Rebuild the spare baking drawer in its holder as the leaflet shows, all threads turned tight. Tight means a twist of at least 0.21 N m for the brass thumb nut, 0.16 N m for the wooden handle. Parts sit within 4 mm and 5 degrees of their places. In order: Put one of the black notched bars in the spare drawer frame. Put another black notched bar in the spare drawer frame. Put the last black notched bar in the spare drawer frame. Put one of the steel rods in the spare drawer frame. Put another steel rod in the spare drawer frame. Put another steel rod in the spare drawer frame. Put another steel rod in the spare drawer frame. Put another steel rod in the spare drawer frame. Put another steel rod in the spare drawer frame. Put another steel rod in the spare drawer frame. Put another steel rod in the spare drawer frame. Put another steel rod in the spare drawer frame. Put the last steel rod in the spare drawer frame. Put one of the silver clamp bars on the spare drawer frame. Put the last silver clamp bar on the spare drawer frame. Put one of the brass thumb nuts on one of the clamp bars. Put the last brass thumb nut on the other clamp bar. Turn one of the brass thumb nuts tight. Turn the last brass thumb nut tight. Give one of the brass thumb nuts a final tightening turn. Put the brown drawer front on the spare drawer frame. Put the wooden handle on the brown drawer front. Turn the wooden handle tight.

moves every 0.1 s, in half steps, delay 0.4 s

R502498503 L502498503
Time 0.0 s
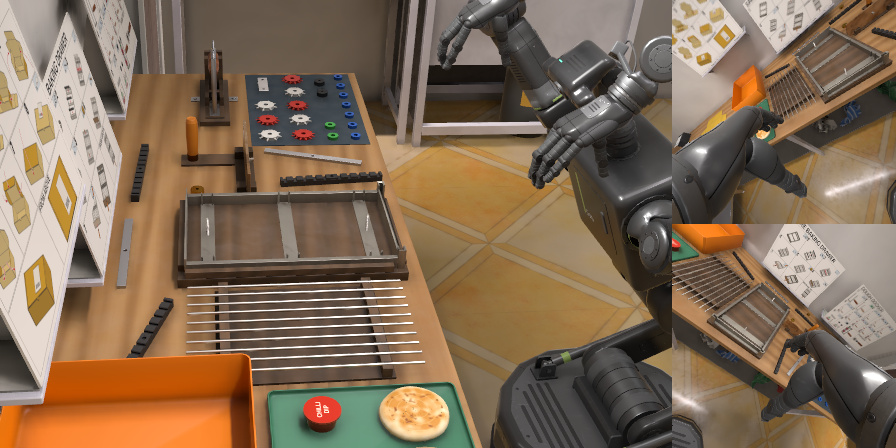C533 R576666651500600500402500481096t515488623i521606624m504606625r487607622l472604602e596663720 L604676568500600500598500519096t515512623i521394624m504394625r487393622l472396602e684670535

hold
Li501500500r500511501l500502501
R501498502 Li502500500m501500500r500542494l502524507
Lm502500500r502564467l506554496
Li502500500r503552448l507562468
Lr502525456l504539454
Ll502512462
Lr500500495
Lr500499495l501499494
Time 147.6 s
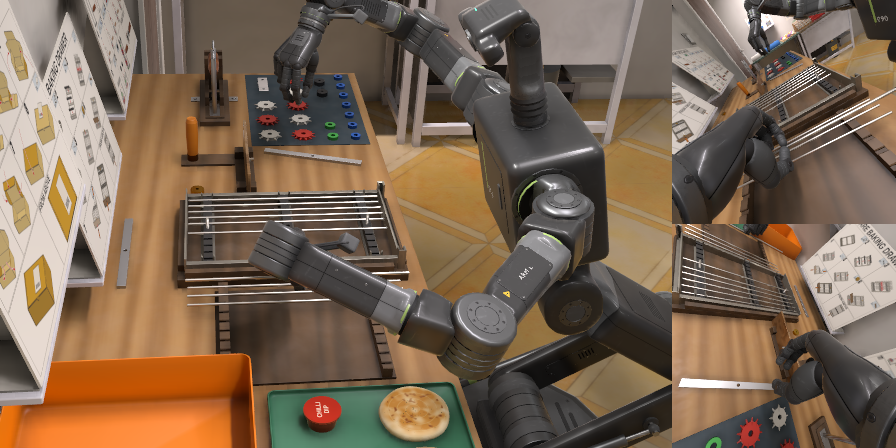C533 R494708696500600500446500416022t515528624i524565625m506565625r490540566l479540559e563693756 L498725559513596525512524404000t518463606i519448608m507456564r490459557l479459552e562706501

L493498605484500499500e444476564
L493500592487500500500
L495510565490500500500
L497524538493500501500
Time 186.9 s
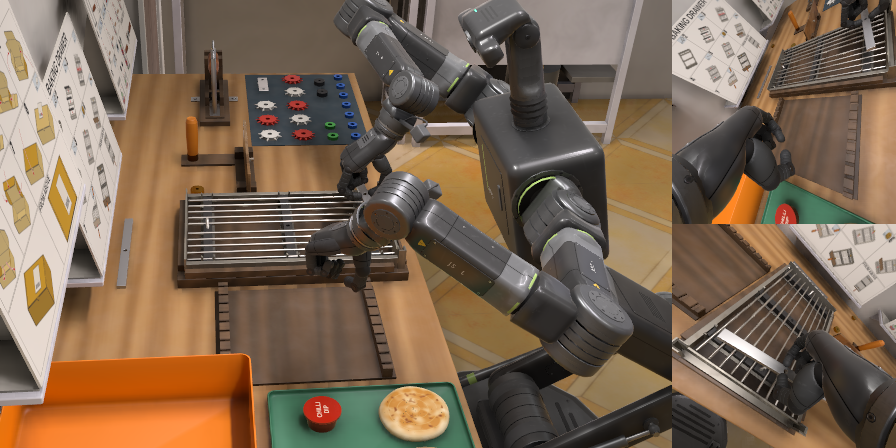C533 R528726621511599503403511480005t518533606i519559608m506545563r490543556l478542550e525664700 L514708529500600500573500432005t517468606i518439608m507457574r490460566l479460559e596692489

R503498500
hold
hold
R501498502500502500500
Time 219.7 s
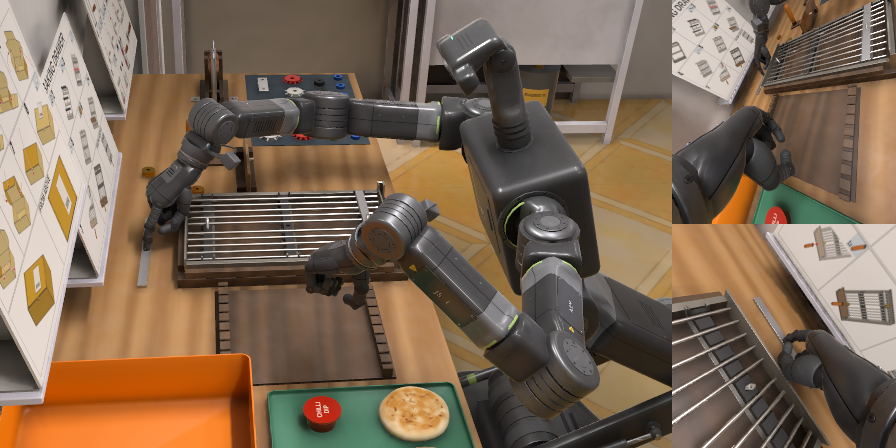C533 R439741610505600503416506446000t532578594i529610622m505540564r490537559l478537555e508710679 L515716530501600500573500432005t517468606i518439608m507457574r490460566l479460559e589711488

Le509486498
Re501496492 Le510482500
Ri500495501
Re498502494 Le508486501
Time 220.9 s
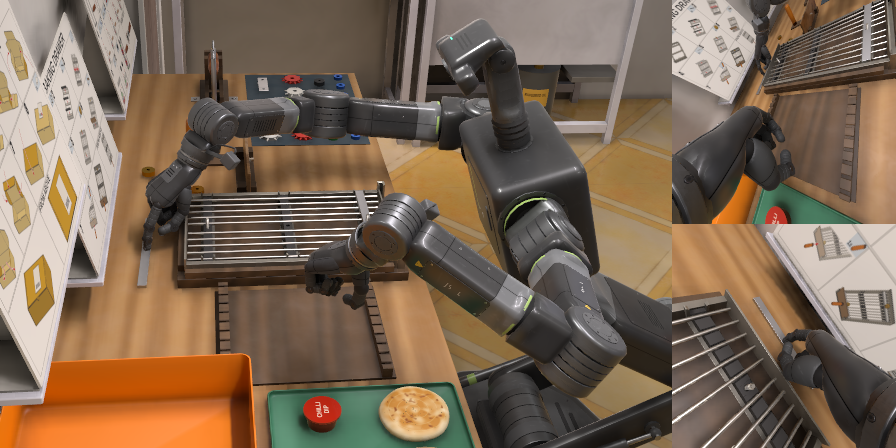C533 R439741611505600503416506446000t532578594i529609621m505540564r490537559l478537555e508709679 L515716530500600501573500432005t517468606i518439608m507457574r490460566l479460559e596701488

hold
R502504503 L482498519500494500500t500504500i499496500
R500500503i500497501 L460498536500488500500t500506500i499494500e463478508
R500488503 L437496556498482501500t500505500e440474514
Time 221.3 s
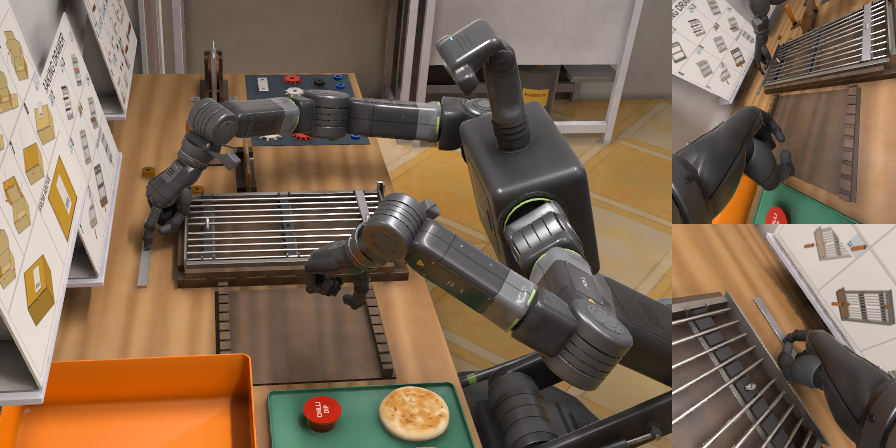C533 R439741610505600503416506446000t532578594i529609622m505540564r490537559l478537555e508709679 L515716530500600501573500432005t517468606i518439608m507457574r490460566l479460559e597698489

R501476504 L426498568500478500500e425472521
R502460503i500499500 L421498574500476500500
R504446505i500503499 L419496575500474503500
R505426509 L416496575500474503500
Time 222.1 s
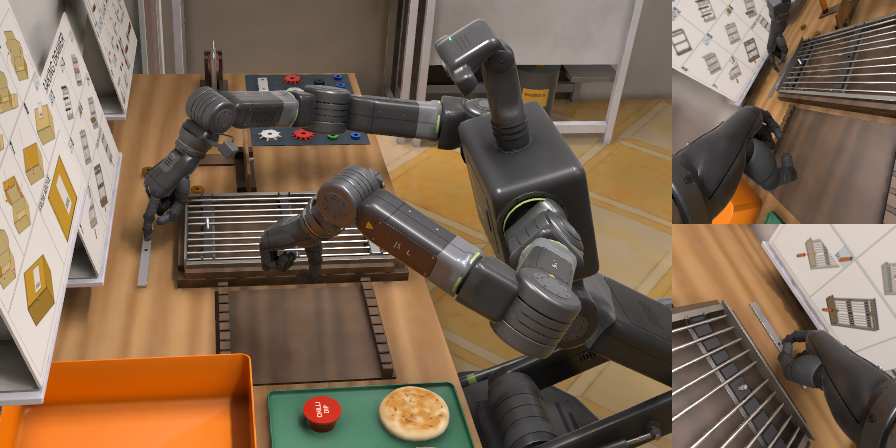C533 R438734611507600504416507446000t532578594i529607623m505540564r490537559l478537555e508705677 L494716547501600500586499448013t518473606i517433608m507457574r490460566l479460559e578688495

R481488606498510501500 L415498573500474503500
R480494612498510504500 L415498573498474501500e424474595
R480496612498510504500 L415498573498474501500e427480602
R480496614500510503500 L415494573500474503500e431488610
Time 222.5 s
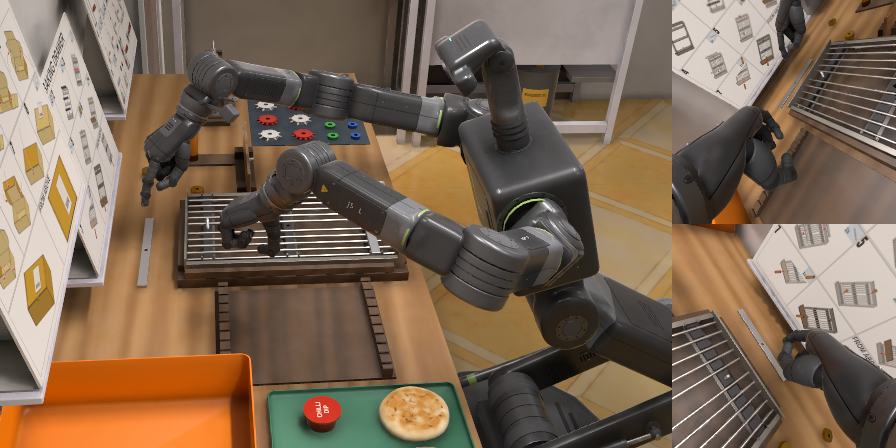C533 R437720619505600503415506447000t532578594i529610622m505540564r490537559l478537555e509698680 L476716562501600501594499465013t518473606i517433608m507457574r490460566l479460559e561679507

R480496612500510503500 L417496572500474503500
R481496609500510503500 L416498571500474503500
R481496603500508503500e511496537 L417500569500474503500
R485496582500508503500 L428512564498476501500
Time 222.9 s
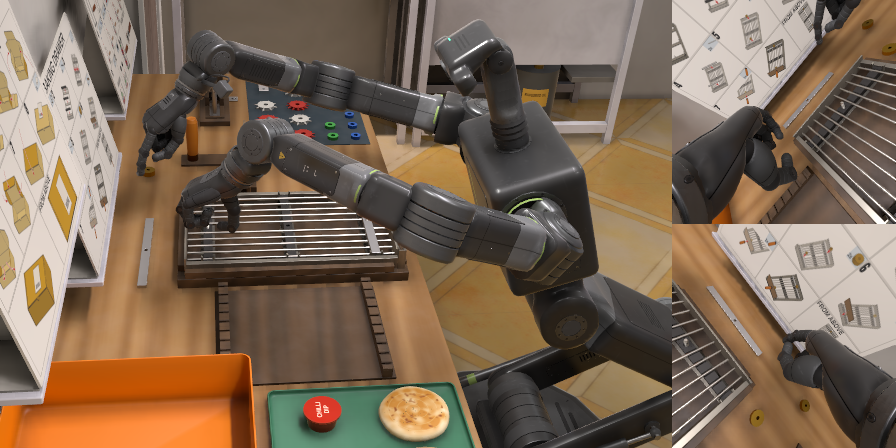C533 R432718641503600502412504453000t532578594i529610622m505540564r490537559l478537555e510700695 L457716577501600500598499482013t518473606i517433608m507457574r490460566l479460559e545673526

R491496557 L441528554498480501500
R498498527 L462556532500488503500
L481578512500494503500
L492582496
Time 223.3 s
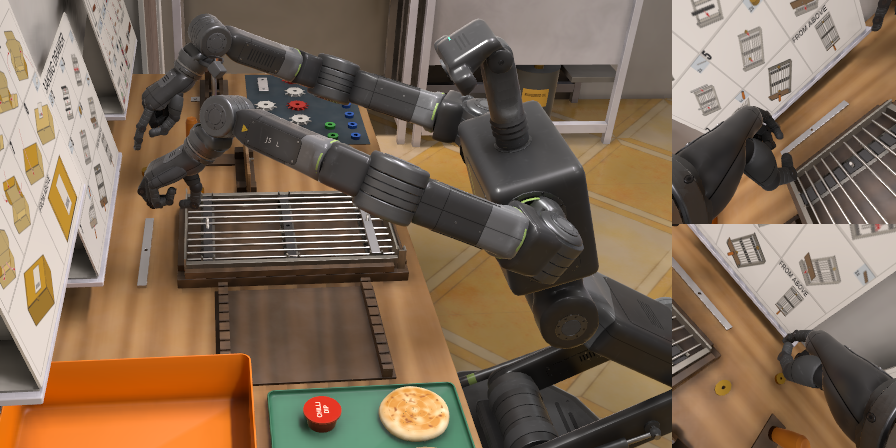C533 R427718664502600501409502459000t532578594i529610622m505540564r490537559l478537555e513700705 L439716592501600500600499501013t518473606i517433608m507457574r490460566l479460559e532676551

R503496498 L496572495
L496560498
R503498500 L494546499
L498528497
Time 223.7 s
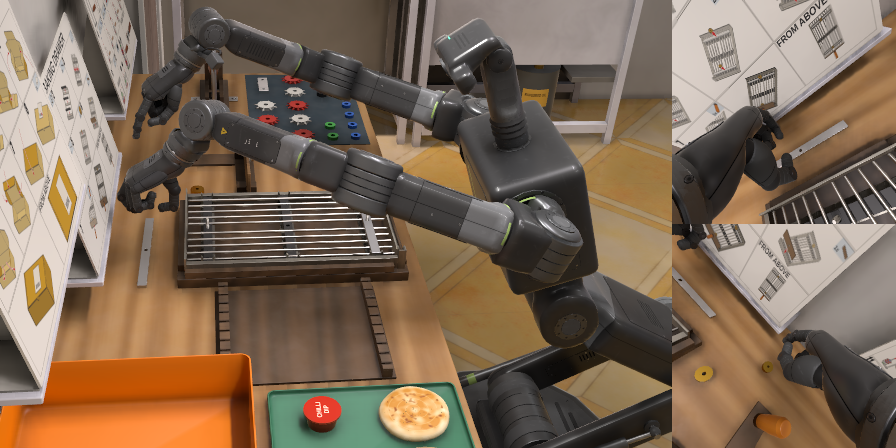C533 R426718672501600500408501461000t532578594i529610622m505540564r490537559l478537555e514700708 L430727600501600500599499510013t518473606i517433608m507457574r490460566l479460559e525685566

hold
hold
hold
hold
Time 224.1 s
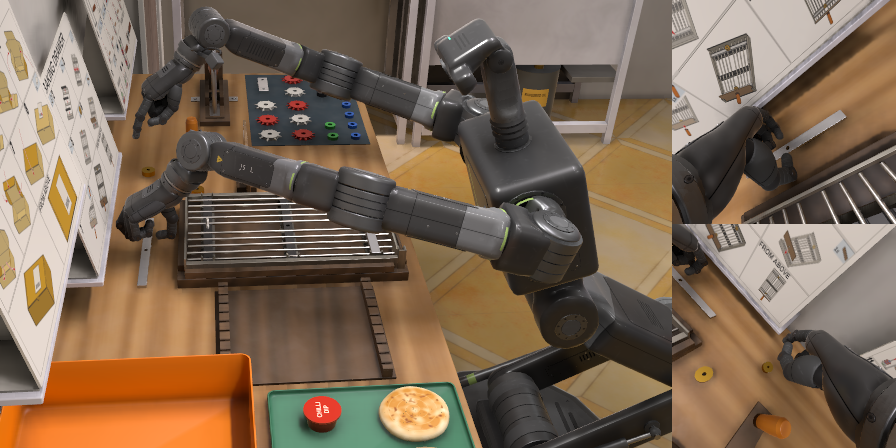C533 R426718672501600501408501461000t532578594i529610622m505540564r490537559l478537555e514700708 L428741600500600500599500510013t518473606i517433608m507457574r490460566l479460559e523692565

hold
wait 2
R504496495 L505498496
R502496493
hold
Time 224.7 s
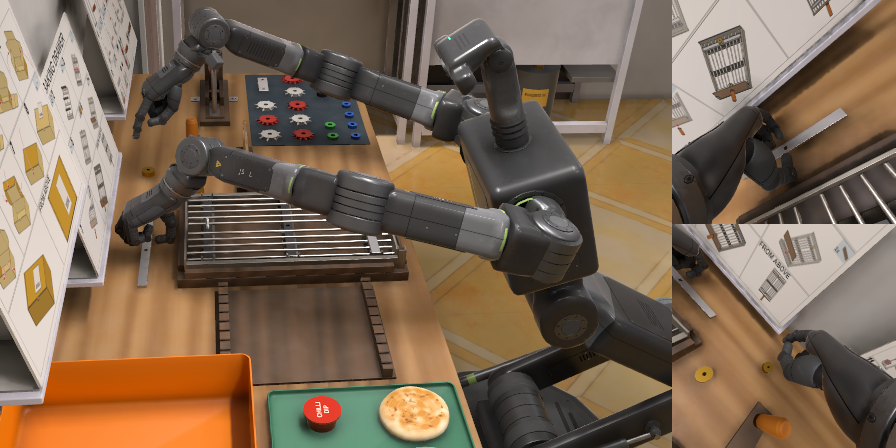C533 R426718672501600501408501461000t532578594i529610622m505540564r490537559l478537555e514700708 L428742600500600500599500510013t518473606i517433608m507457574r490460566l479460559e523692565

hold
hold
L502506496
L501516494
L499520493
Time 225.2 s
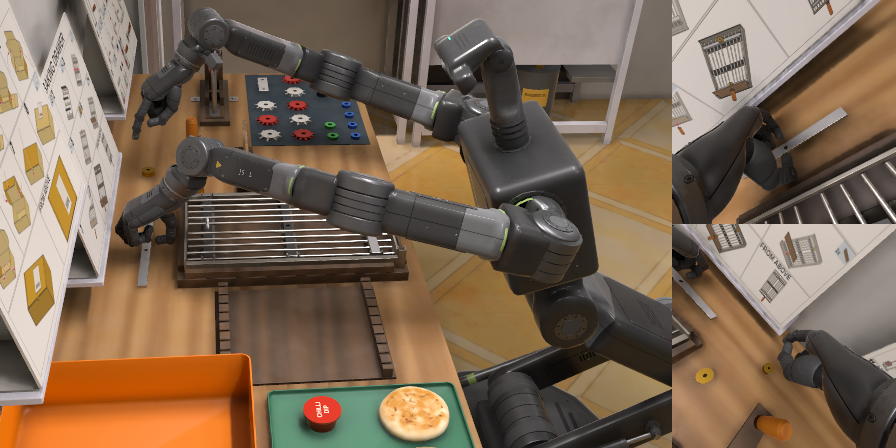C533 R426718671501600501408501461000t532578594i529610622m505540564r490537559l478537555e513700707 L428742599500600500599500510013t518473606i517433608m507457574r490460566l479460559e523692564

L499516496
L500508497
hold
hold
Lt500495500i501505500
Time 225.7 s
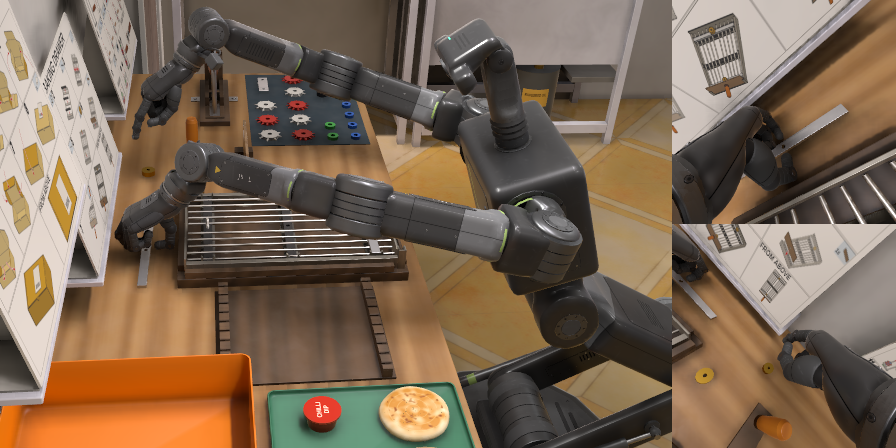C533 R425718671501600501408501461000t532578594i529610622m505540564r490537559l478537555e513700707 L427745599500600500599500510013t518473606i517433608m507457574r490460566l479460559e523694564

hold
hold
Li500505500
Lt500499500i500505500
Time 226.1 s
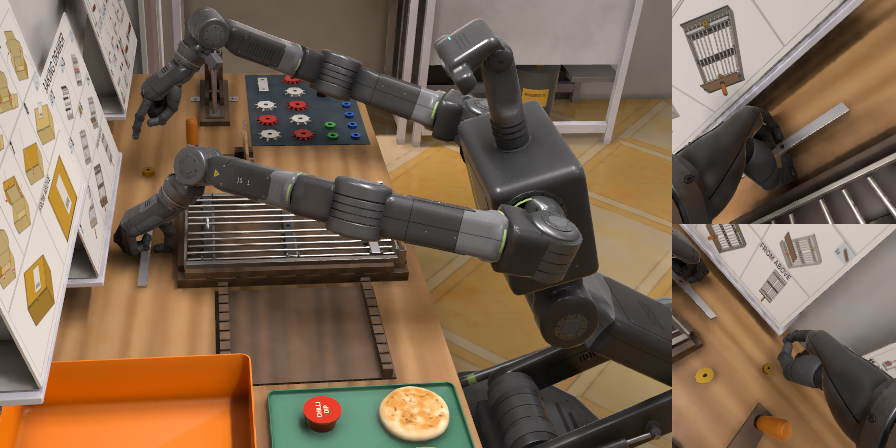C533 R426718671501600501408501461000t532578594i529610622m505540564r490537559l478537555e513700707 L427747599500600500599500510013t518473606i517433608m507457574r490460566l479460559e523695564

Lt500499500i500502500
Lt500501499
Lt500498498i500502498m500500499r500500499l500500499
Lt501496497i501505497m500500497r500500497l500500497
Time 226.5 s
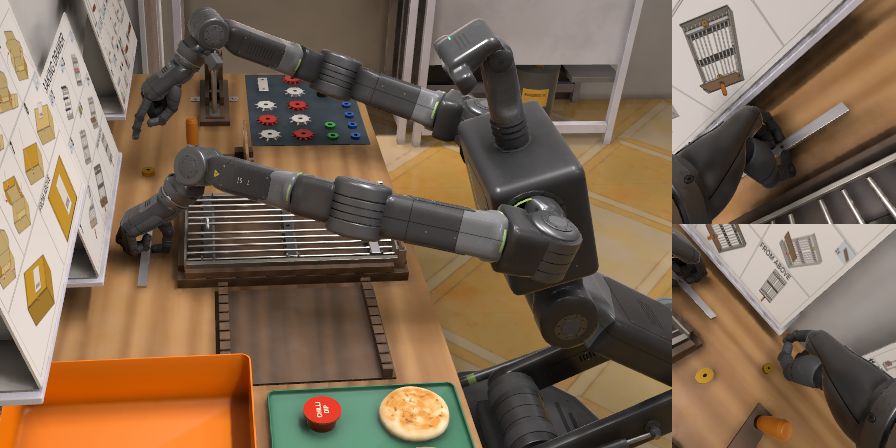C533 R426718671501600501408501461000t532578594i529610622m505540564r490537559l478537555e513700707 L427747599500600500599500510005t518468606i518439608m507457574r490460566l479460559e523695564

Lt501495498
L506492498t500495498i501506498m500500497r500500497
L509480498m500500497r500500497l501499498
L512464499t500495498m500500497l501499498
L514450499i501507497m500500497r500500497l500499498
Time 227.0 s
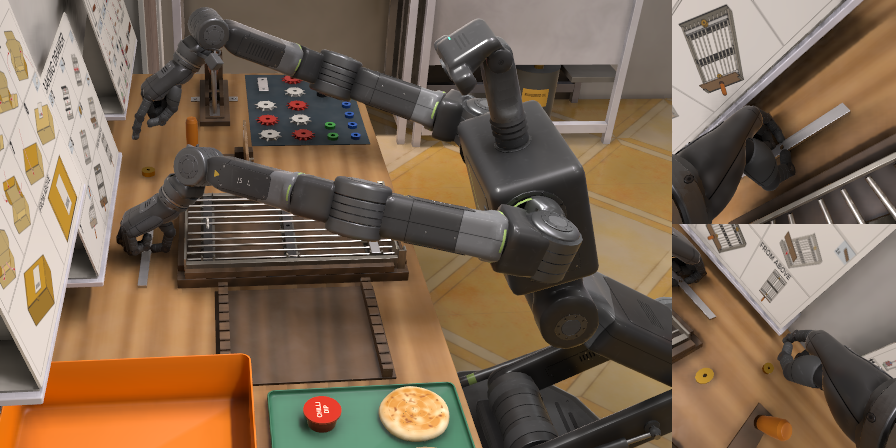C533 R425718671501600501408501461000t532578594i529610622m505540564r490537559l478537555e513700707 L427747599500600500599500510004t518467605i518440607m507457572r490460564l479460557e523695564

L517438499
L514432499m500500497r500499497l500500498
L518432501501498502500
L528438506m500500497l500499498e518462494
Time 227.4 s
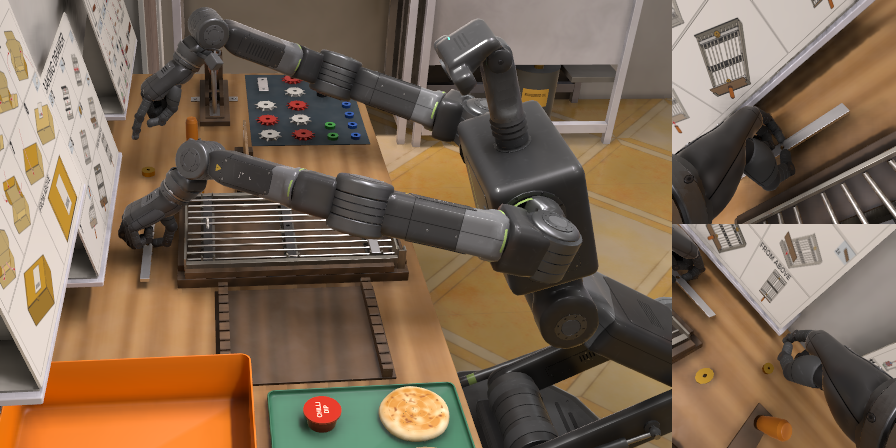C533 R425718671501600501408501461000t532578594i529610622m505540564r490537559l478537555e513700707 L428742599500600500599500510004t518467606i518440608m507457568r490460561l479460555e523693563

L548452513499498506500m500499498r499499498l500499498
L573474522499498511500
L588494525499498511500
L590502524499500511500m500499499r500498499e533454461
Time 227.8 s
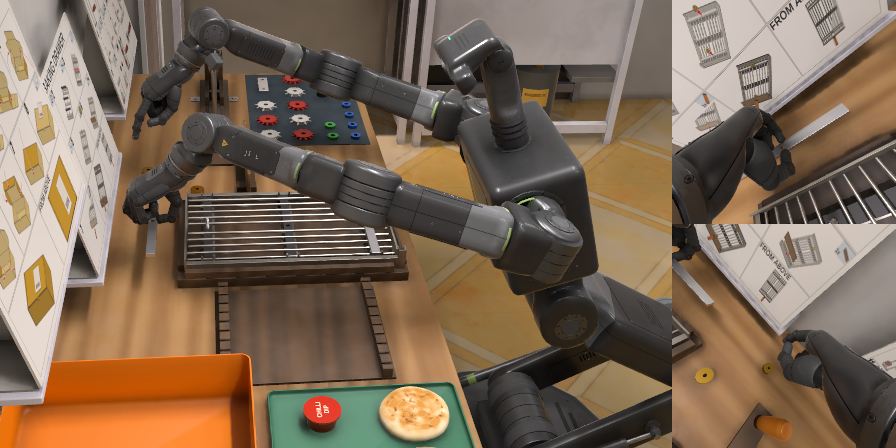C533 R425718671501600501408501461000t532578594i529610622m505540564r490537559l478537555e513700707 L431729600499600500599501511004t518467606i518440608m507457565r491459558l479459553e525686562

L576510522499500508500e526466478
L549526515501500504500e510488490
L523532507501498502500
L508522501
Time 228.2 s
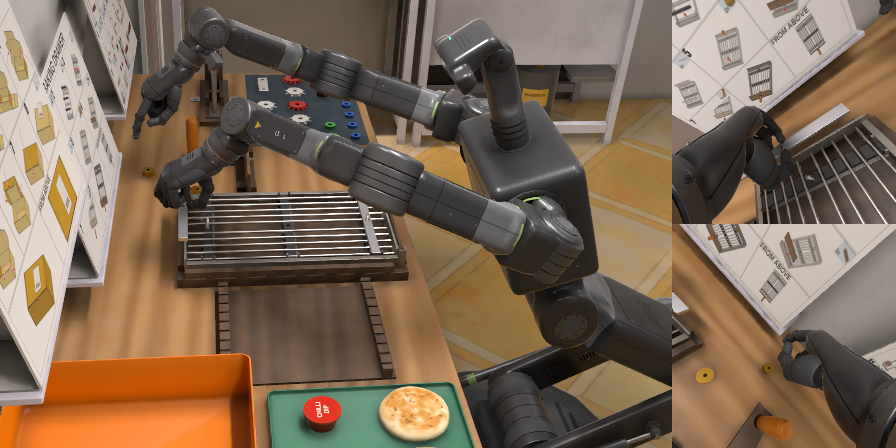C533 R426717671501600501408501461000t532578594i529610622m505540564r490537559l478537555e513700707 L446725605492600499599508512004t518467606i518441608m507456563r490458556l478458551e532675554

hold
hold
hold
hold
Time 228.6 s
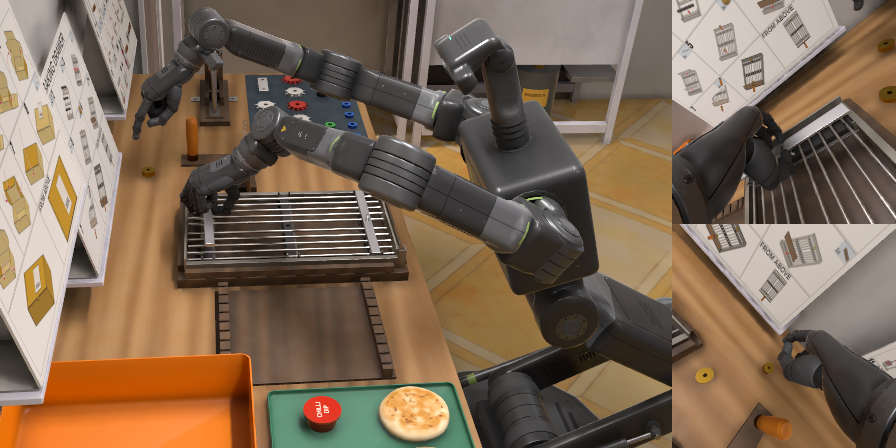C533 R425718671501600501408501461000t532578594i529610622m505540564r490537559l478537555e513700707 L454730608488599499598512513005t518467606i518441608m507455563r490457556l478458551e535670550

hold
hold
hold
hold
L503498498501502502500
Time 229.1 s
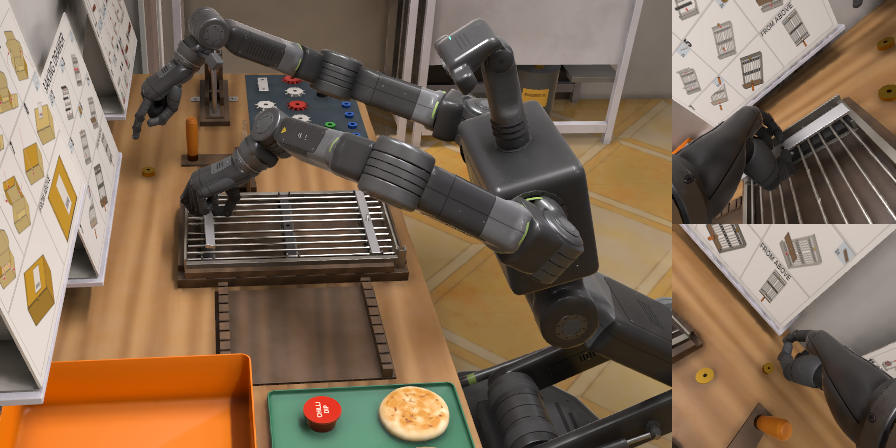C533 R426718671501600501408501461000t532578594i529610622m505540564r490537559l478537555e513700707 L454730608488599499598512513005t518467606i518441608m507455563r490457556l478458551e535670550

L503498498501504502500
L502498496502504503500
L500498497502504503500
L499498496501504502500
hold
L503500498
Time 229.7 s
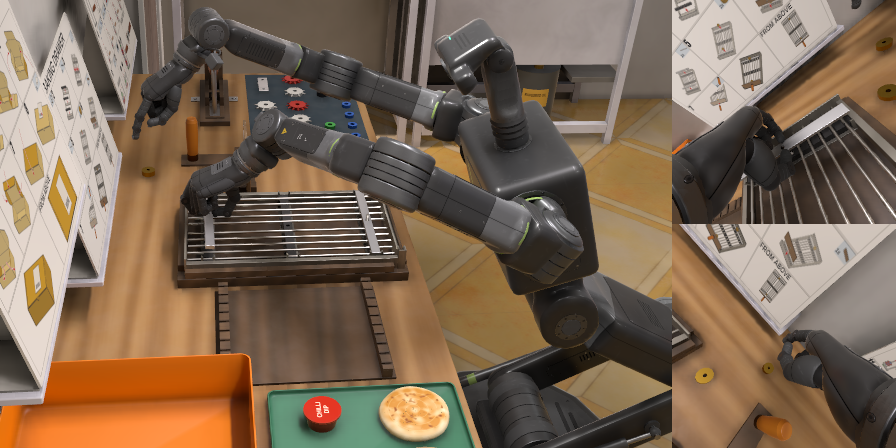C533 R426718671501600501408501461000t532578594i529610622m505540564r490537559l478537555e513700707 L454731607487599499599513512005t518467606i518441608m507455563r490457556l478458551e535670550

L504506499
L503510498
L502510499
L502508499
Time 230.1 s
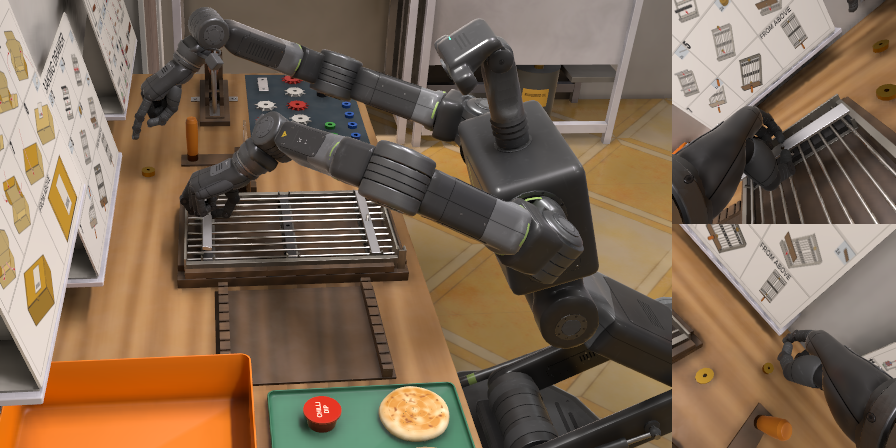C533 R426718671501600501408501461000t532578594i529610622m505540564r490537559l478537555e513700707 L454731607486599501599514509005t518467606i518441608m507455563r490457556l478458551e535671548

L503508500
L504510499
L503510498
L503510498
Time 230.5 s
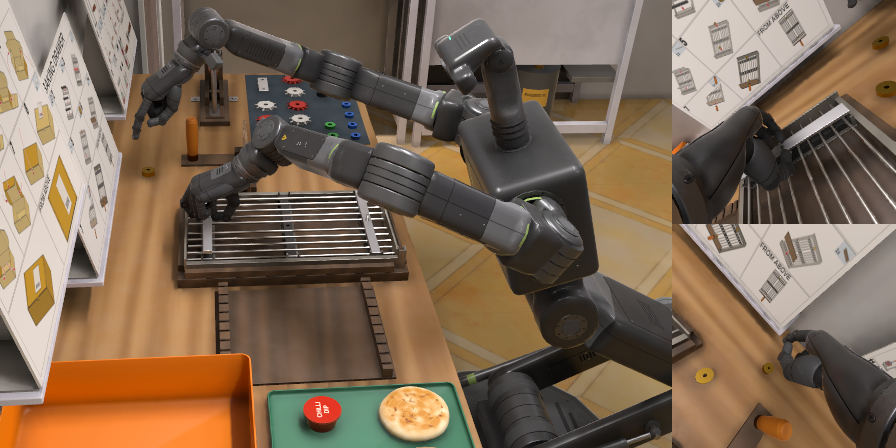C533 R426718671501600501408501461000t532578594i529610622m505540564r490537559l478537555e513700707 L454733607486599501599514509005t518467606i518441608m507455563r490457556l478458551e535672548

L502508499
L502504499
L502496499
hold
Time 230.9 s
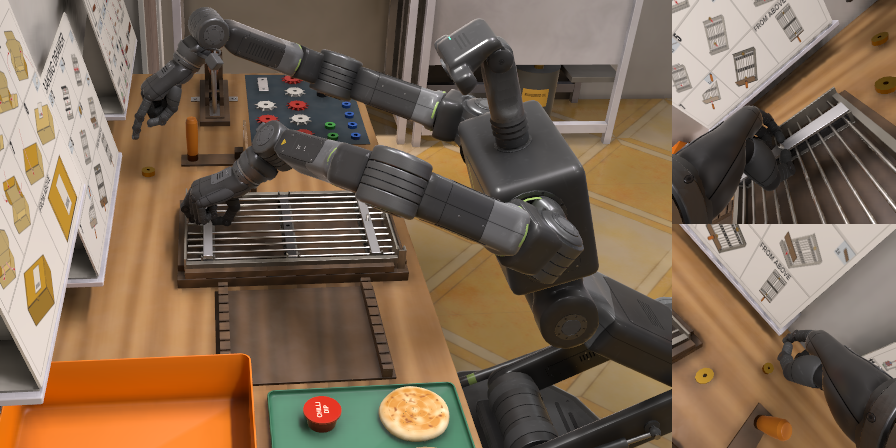C533 R425718671501600501408501461000t532578594i529610622m505540564r490537559l478537555e513700707 L454735607486599501599514509005t518467606i518440608m507455563r490457556l478458551e534673548

hold
hold
hold
hold
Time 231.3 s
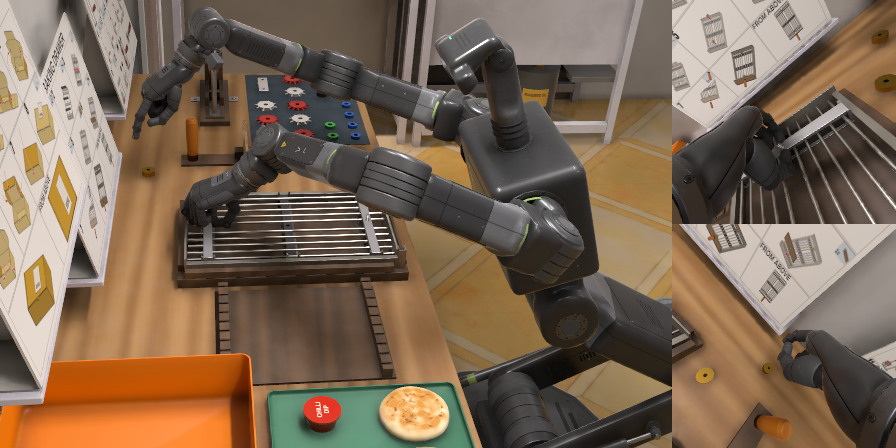C533 R426718671501600501408501461000t532578594i529610622m505540564r490537559l478537555e513700707 L454736607486599501599514509005t518467606i518440608m507455563r490457556l478458551e534673548

Rt500499501
Rt500488513i497500501m500500501
Rt496463528i492498502m501501505r500500501l500501500
Rt490437530i489496502m501501506r500502505l501501501
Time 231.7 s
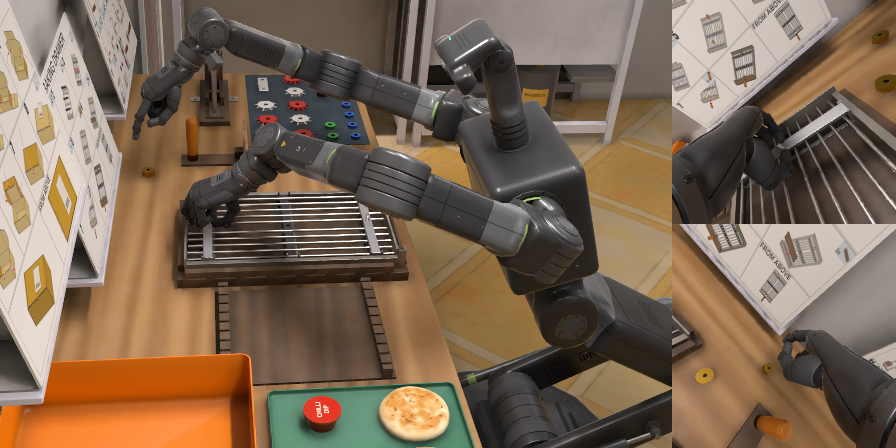C533 R426718671501600501408501461000t532578594i529610622m505540564r490537559l478537555e513700707 L454736607486599501599514509005t518467606i518440608m507455563r490457556l478458551e534673548

Rt487431518i490496501m501502508r500501505l501501503
Rt487444503l501500502
Rt491467496i497499500m500502504r500500502
Rt495483496m500502502r500501501l500500501
Rt498493498r500501501
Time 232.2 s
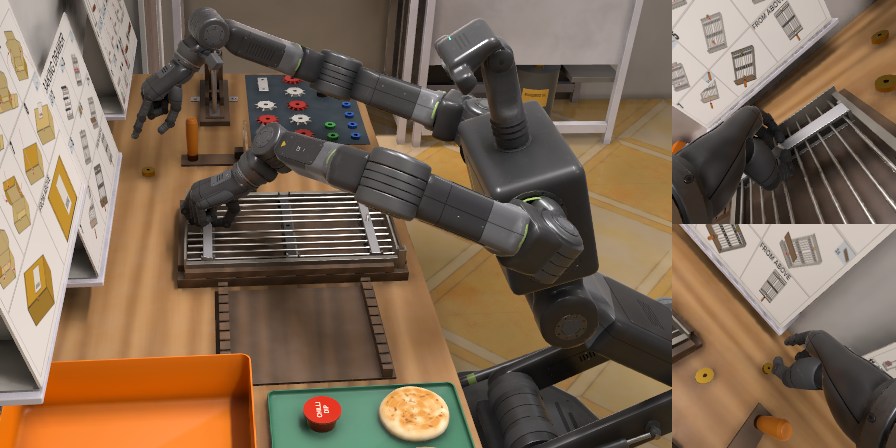C533 R426718671501600501408501461013t529546621i522608623m506541568r490538560l478538555e513700707 L454736607486599501599514509005t518467606i518440608m507455563r490457556l478458551e534673548

hold
Rr500501501l500501501
Lt499496498i501507495
Rr500501501
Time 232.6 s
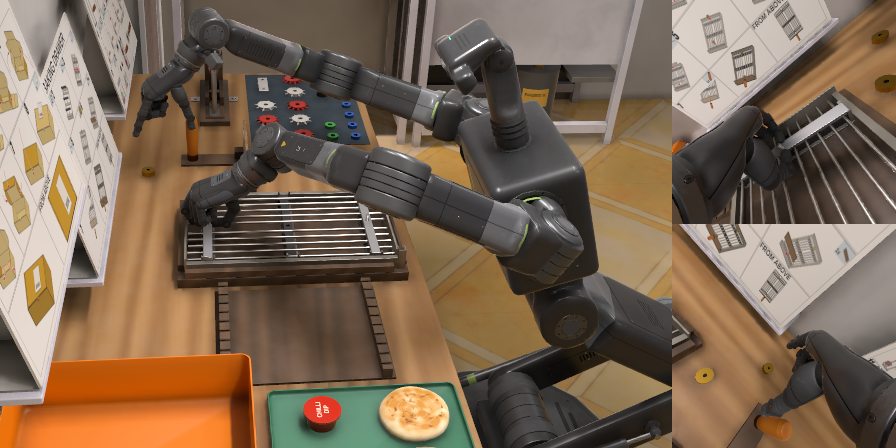C533 R426718671501600501408501461069t516491624i515606624m506543574r491539564l479538557e513700707 L454736607486599501599514509005t518467606i518440608m507455563r490457556l478458551e534673548

Rl500500501
Lt499497498i501506497
Lt500499499i500502499
Lt500501500i500499500
Lt500502500
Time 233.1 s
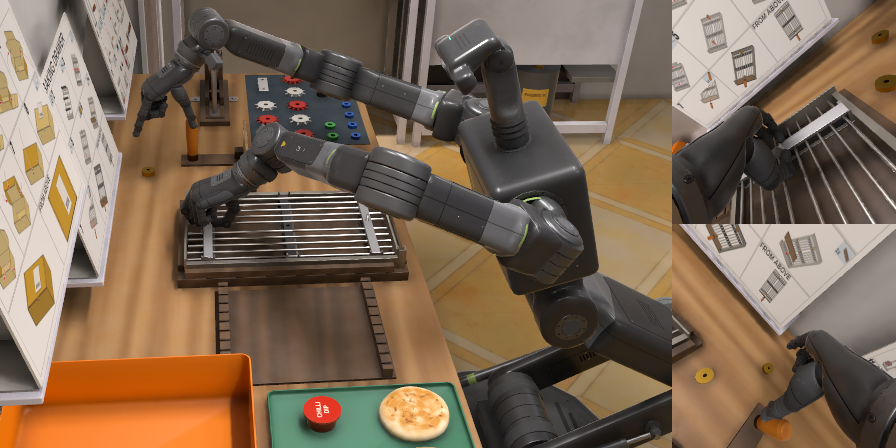C533 R426718671501600501408501461072t515488623i515606624m506544574r491540565l478539559e513700707 L454736607486599501599514509005t518467606i518441608m507455563r490457556l478458551e534673548

Lt500503501i500498500
Lt500503501i500498500
Lt500502500i499497500
Li500497500m500501505r500502504l500502504
